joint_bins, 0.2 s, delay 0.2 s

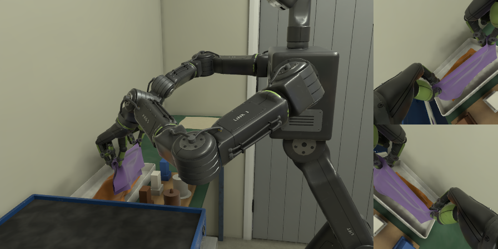R joints 90 21 -99 94 54 -68 74, 548 -10 142, -1 -1 -100, 99 16 -1, 0, tips 15 38 125, 24 50 126, 7 50 126, -10 43 56, -22 41 51. L joints 60 43 -59 104 47 -76 41, 550 175 143, 0 0 -100, -98 19 0, 0, tips 16 -38 125, 24 -50 126, 7 -51 127, -10 -43 56, -22 -42 51. Torso joints 479. Base. Camera 153 1066 532, 19 -94 -28, -98 -19 -2

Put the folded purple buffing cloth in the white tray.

123 127 126 125 123 131 129 0 128 128 128 128 128 128 128 128 128 128 128 128 128 128 128 124 127 127 125 124 133 128 0 128 128 128 128 128 128 128 128 128 128 128 128 128 128 128 128 128 128 128
